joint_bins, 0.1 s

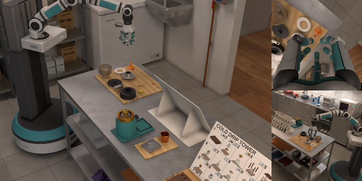R joints -19 48 58 0 74 -17, 716 223 1011, 0 0 -100, 81 58 0, 40, tips 0 -28 146, 27 -8 147, 17 23 146, -16 23 147, -27 -9 147. Torso joints 662. Base. Camera 1777 -1975 2146, -35 77 -54, 91 42 1

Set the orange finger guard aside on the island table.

128 128 128 128 128 128 65 128 128 128 128 128 128 128 128 128 128 128 128 128 128 128 128 129 132 128
